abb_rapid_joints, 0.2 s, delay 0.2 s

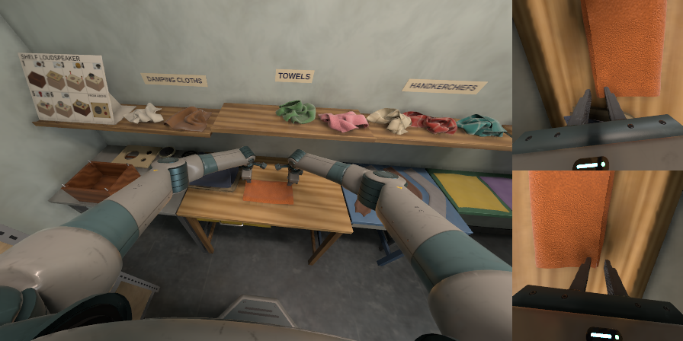R joints 64 15 -92 55 59 -57 -40, 774 -123 829, 29 0 -96, 96 0 29, 32. L joints 63 13 -90 54 57 -59 -39, 773 111 829, 29 0 -96, -96 -1 -29, 32. Torso joints 883. Base. Camera 137 8 1606, 67 7 -74, 10 -100 0
T_ROB_R: MoveAbsJ [63.6,14.7,-91.5,55.1,58.9,-57.3,-39.9], vmax, fine, tool0;
T_ROB_R: g_MoveTo 31.9;
T_ROB_L: MoveAbsJ [62.9,13.4,-89.7,54.4,57.4,-58.6,-39.3], vmax, fine, tool0;
T_ROB_L: g_MoveTo 31.8;
Set_torso [882.8];
Set_base [0.0,0.0,0.0];

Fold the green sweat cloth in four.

T_ROB_R: MoveAbsJ [64.1,16.2,-94.5,59.1,49.8,-51.9,-30.8], vmax, fine, tool0;
T_ROB_L: MoveAbsJ [62.9,14.8,-91.8,58.1,48.4,-53.8,-31.3], vmax, fine, tool0;
Set_torso [883.9];
Set_base [-0.1,-0.2,0.0];
